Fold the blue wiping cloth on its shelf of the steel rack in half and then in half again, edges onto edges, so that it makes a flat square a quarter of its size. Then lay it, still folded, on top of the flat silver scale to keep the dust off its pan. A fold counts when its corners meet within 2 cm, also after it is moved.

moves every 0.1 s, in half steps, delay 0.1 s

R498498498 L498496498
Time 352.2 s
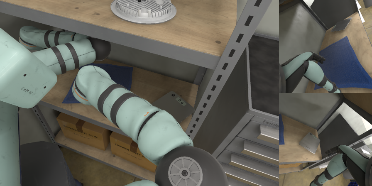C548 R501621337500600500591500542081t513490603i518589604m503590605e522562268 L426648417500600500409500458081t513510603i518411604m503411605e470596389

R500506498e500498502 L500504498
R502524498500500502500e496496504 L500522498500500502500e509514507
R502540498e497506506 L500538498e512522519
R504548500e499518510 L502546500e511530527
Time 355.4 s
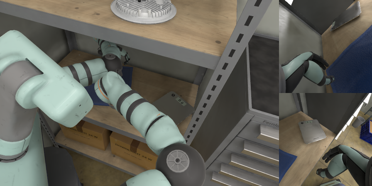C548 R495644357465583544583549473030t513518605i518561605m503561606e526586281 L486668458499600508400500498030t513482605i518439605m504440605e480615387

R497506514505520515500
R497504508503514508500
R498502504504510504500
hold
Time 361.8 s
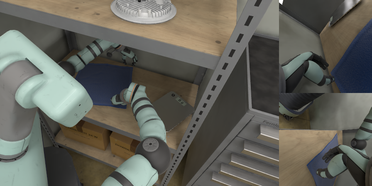C548 R492673390520584550402513517030t513518605i518560605m503561606e516611297 L497675466501599517400499508030t513482605i518439605m504439605e423648413

R504506520493546533500e489522509
R503502512498530522500e491516505
R502500504499514510500
R500496498500504502500
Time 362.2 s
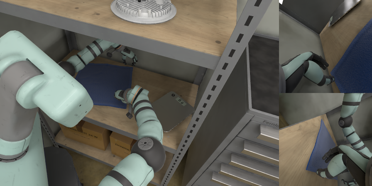C548 R493676396513591538415490552030t513518605i518560605m503561606e514615299 L497675466501599517400499509030t513482605i518439605m504439605e423648414

hold
hold
hold
R498502496 L498502498
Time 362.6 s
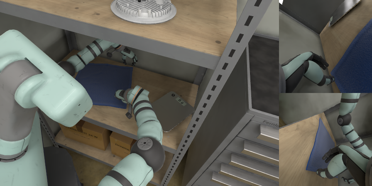C548 R494676396512592538417489554030t513518605i518560605m503561606e514615299 L497675466501599517400499509030t513482605i518439605m504439605e423648413

R498510496500498500500 L500510498500498500500
R498518496502496500500 L502520498
R498522496502496498500 L502526498502498500500
R498522498500496498500 L502524496
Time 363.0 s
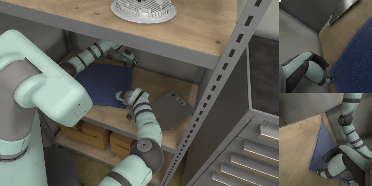C548 R493680396512591539415489552030t513518605i518560605m503561606e514617299 L498679466500599517400499507030t513482605i518439605m504439605e423649413

R498518498 L500518496
R498510496 L498512498
R498504496 L498506498
hold
